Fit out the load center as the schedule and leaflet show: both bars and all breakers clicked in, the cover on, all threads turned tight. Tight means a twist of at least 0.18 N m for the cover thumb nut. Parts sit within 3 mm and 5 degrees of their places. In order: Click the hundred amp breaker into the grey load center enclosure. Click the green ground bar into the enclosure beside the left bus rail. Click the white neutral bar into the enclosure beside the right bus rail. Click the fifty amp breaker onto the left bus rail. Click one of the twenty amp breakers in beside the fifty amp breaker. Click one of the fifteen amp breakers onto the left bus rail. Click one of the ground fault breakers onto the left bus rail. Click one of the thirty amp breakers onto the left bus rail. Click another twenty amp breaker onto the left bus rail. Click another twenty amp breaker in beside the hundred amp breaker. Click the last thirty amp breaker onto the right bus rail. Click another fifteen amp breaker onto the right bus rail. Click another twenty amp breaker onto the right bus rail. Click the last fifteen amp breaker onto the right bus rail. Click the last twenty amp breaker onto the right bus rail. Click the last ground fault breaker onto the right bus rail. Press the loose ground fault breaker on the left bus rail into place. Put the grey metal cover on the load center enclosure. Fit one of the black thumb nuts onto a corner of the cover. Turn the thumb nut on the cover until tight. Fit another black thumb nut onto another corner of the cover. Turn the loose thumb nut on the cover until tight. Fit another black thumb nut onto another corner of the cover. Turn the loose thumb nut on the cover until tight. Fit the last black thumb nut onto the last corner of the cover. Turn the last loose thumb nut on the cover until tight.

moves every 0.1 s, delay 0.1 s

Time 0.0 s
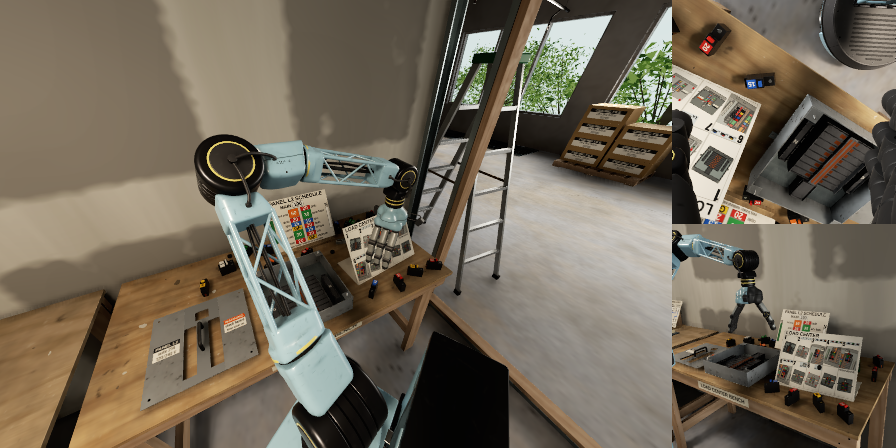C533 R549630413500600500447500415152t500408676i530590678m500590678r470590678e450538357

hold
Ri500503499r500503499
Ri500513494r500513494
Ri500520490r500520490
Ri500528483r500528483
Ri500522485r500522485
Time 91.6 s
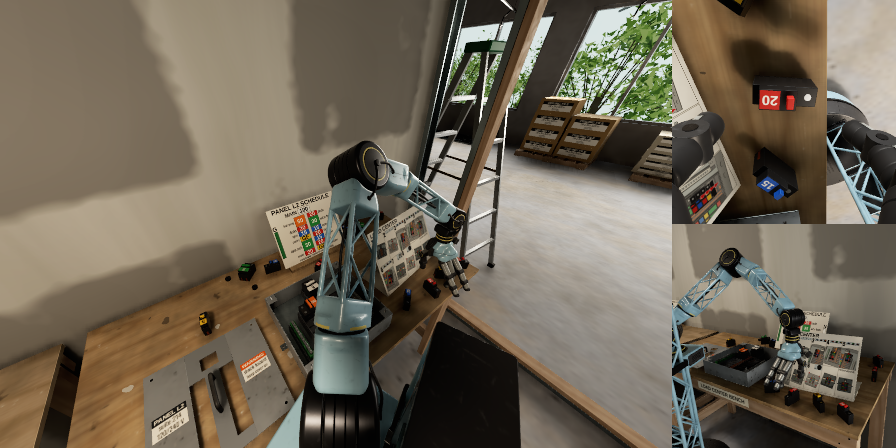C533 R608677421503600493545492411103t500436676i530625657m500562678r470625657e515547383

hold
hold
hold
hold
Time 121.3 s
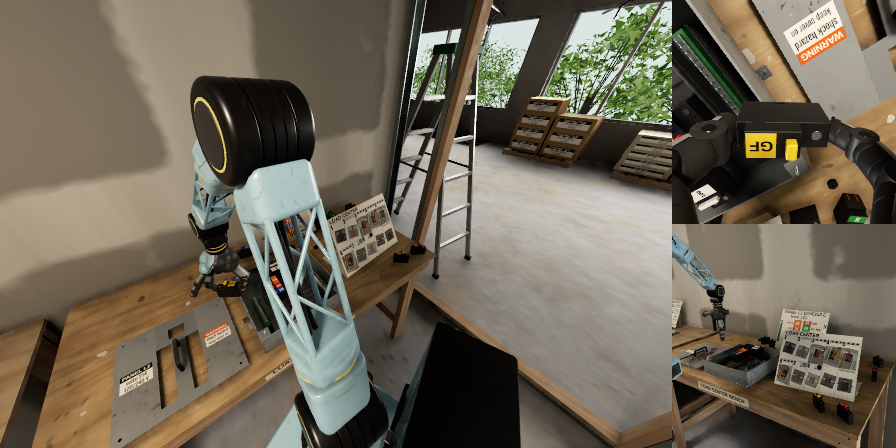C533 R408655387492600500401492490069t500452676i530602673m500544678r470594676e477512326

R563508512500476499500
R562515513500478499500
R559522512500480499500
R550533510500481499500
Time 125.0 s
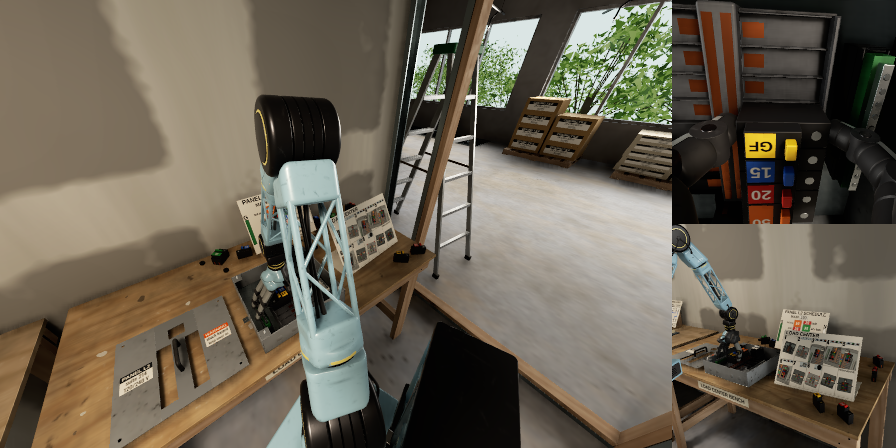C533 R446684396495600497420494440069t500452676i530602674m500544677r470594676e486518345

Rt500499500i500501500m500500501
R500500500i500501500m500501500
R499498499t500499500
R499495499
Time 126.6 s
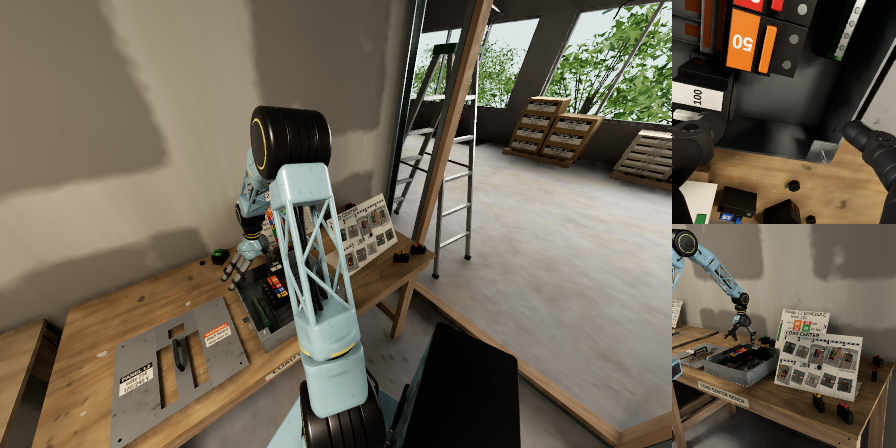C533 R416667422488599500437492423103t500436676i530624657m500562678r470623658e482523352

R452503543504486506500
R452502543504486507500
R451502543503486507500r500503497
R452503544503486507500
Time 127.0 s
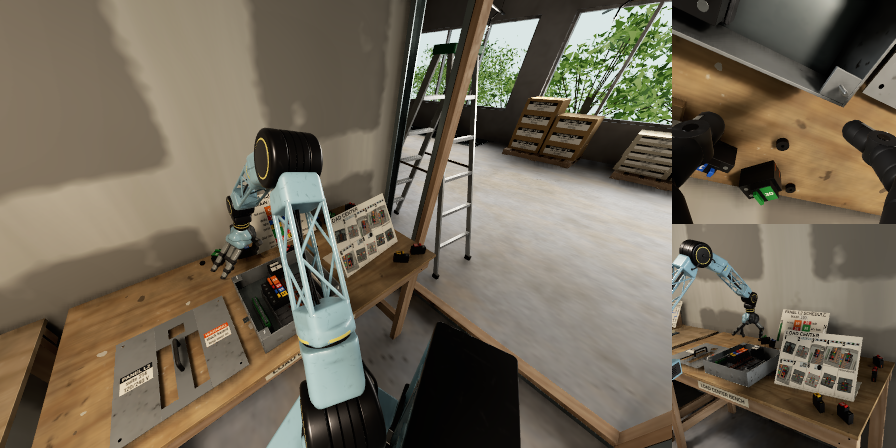C533 R396668440480598501454491412103t500436676i530625657m500562678r470622660e477534367

R451503543503486507500
R451503543503487507500
R451505542502488506500
R452508540501489506500
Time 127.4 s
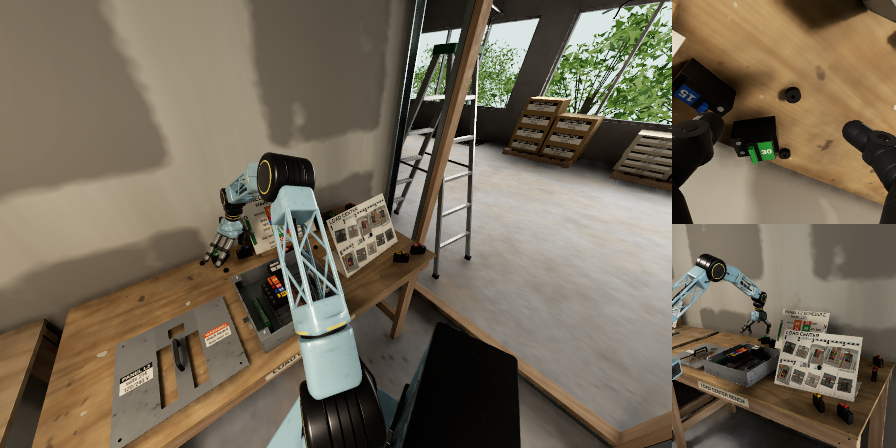C533 R376669457472596498473491404103t500436676i530625657m500562678r470622659e471551382

R456514535501491506500e471553523
R459518530502492505500
R466523522502494504500
R475526513501496503500
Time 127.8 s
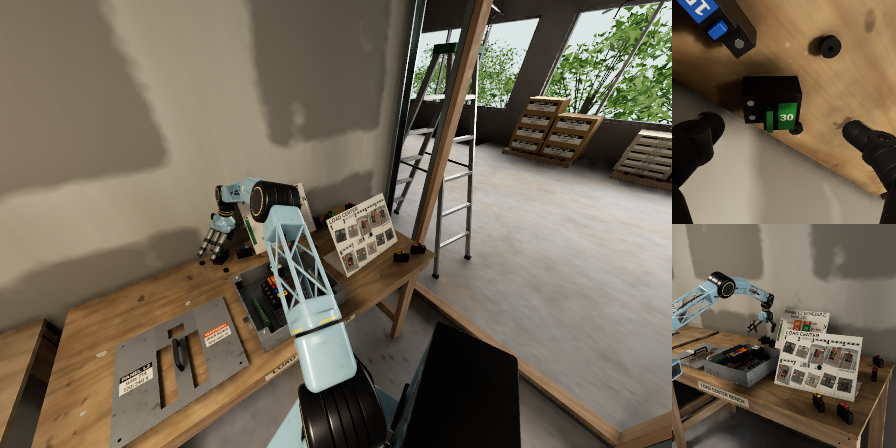C533 R358674471467594495487490401103t500436676i530625657m500562678r470622659e459574392

R486521504501498502500
R494510500
hold
hold
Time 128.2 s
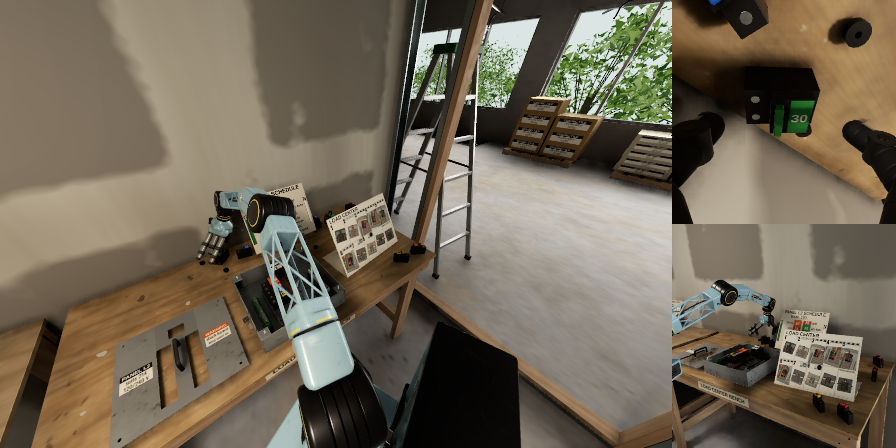C533 R353681473465594494489490401103t500436676i530625657m500562678r470622659e453585395

R500501500
hold
R499501500t500502500m500497500r500502498
R498510501t500505500m500494500
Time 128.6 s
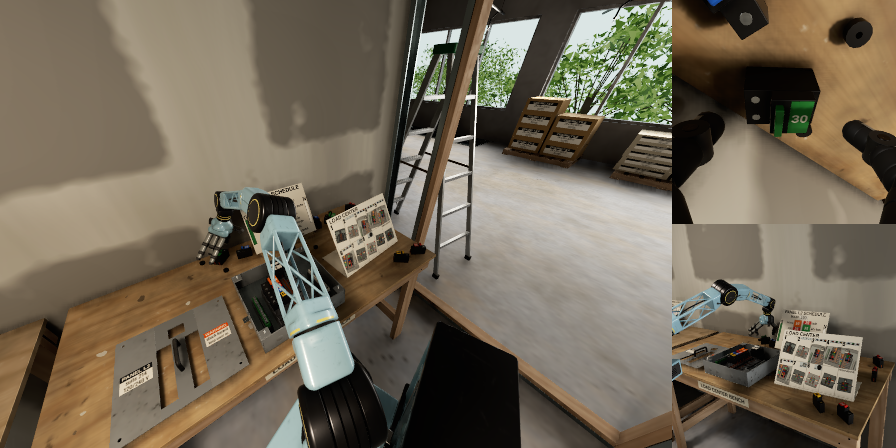C533 R353681473465594495489490401103t500436676i530625657m500562678r470622659e453585395

R495520501
R493526501500499500500m500494500r500503497
R492524500
R494519499t500502500
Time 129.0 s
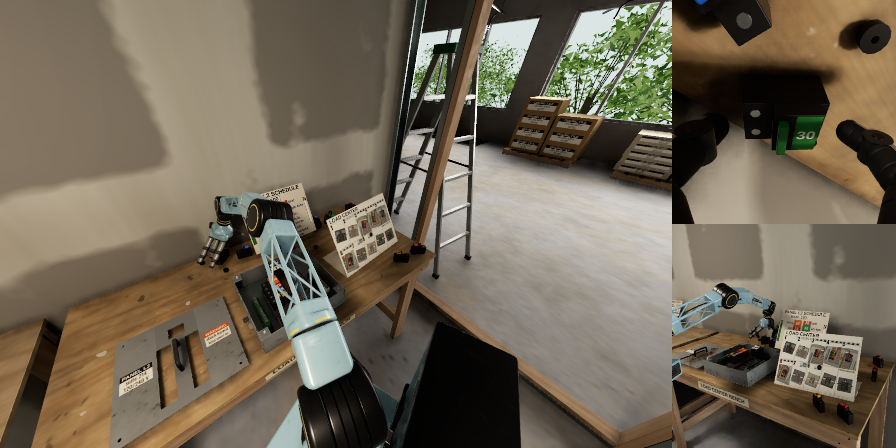C533 R351689473465594494490490401093t500440676i530625657m500556678r470621660e452590396

R495514499t500502500m500498501
Rt500503500
R499502500t500499500
Rt500504500i500498502m500491499r500503497
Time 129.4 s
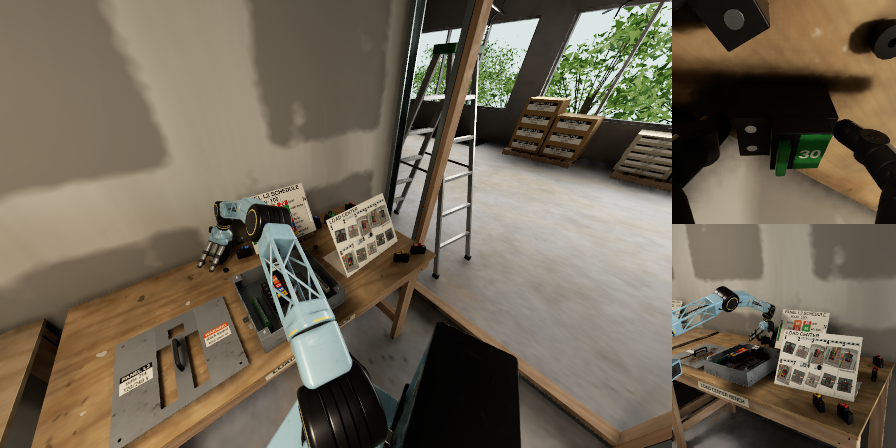C533 R349694473465594494490490401088t500442676i530625657m500554678r470621660e449594397

Rt500501500i500499500m500500499r500504496
Rt500504500m500499500
Rt500506500i500501499m500499500
Rt500509500m500494500
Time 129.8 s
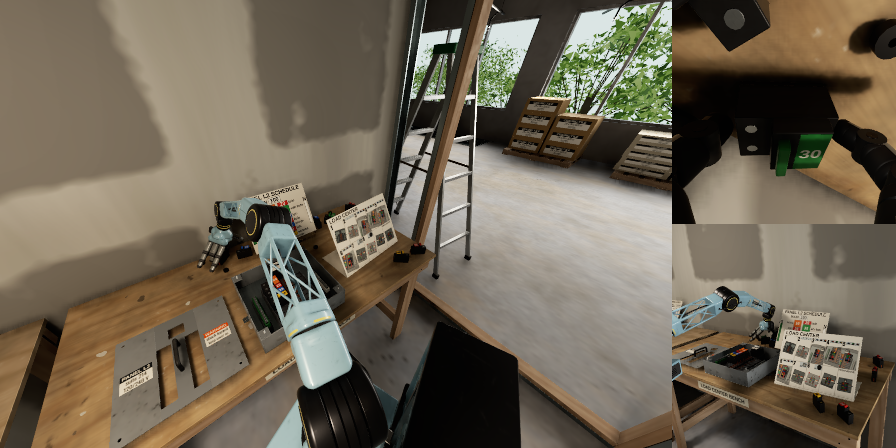C533 R349694473465594494490490401084t500444676i530620661m500551678r470620661e449594397

Rt500511500m500490500
Rt500512500i500503497m500489500
Rt500501500m500497500
Rt500511498i500499500m500482497r500502498
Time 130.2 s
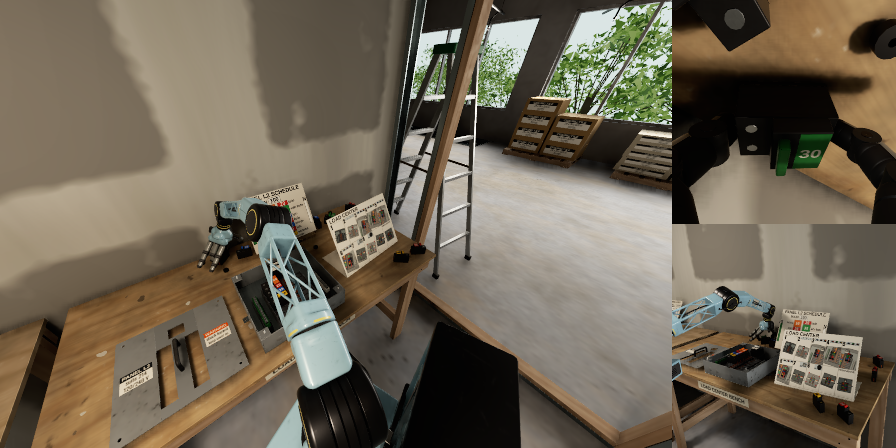C533 R349694473465594494490490401072t500451676i530622659m500547678r470620661e449594397

Rt500521496i500497503m500466492r500498501
Rt500528494i500494505m500457487r500495504
Ri500493505r500494505
Rt500529494i500492506m500456487r500496503
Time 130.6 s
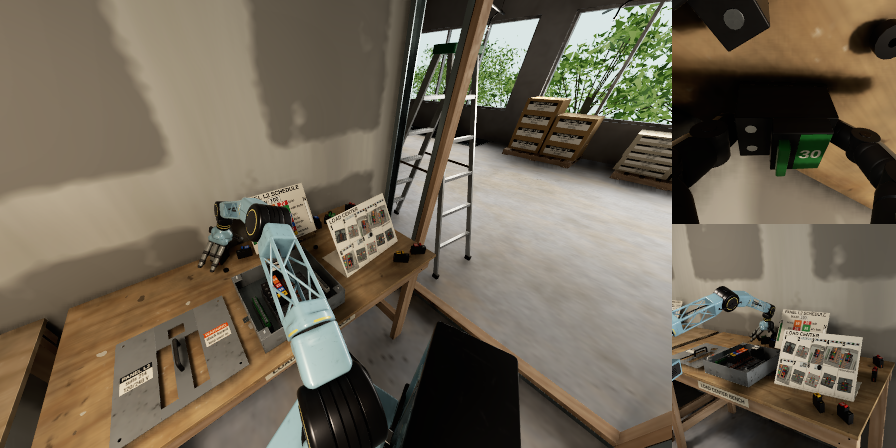C533 R349694473465594494490490401069t500452676i530617664m500545678r470614666e449594397

Rt500529493r500497502
Ri500493504r500497502
R501497500500501500500i500496502r500497502
R503484498500505500500i500497502r500497502
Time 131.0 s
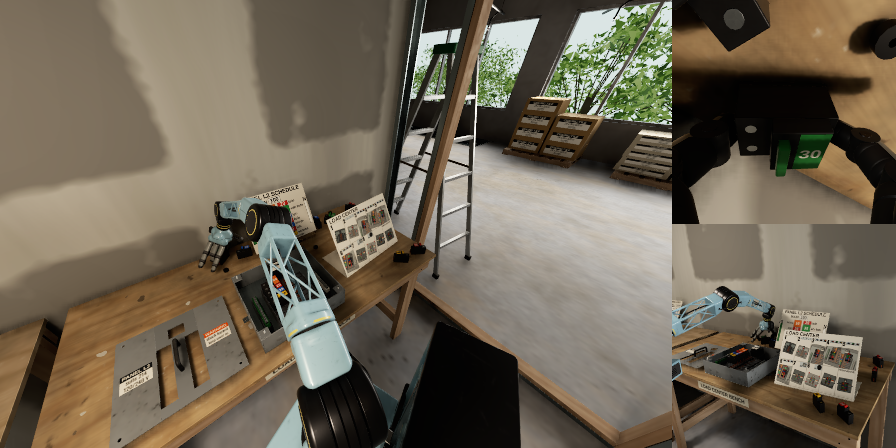C533 R349694473465594494490490401069t500452676i530607670m500545678r470609669e449594397

R506470495500510501500i500494503
R511465490500519500500e518451489
R516470486500527500500i500496502e517444483
R517475483500532500500i500496502e509441474
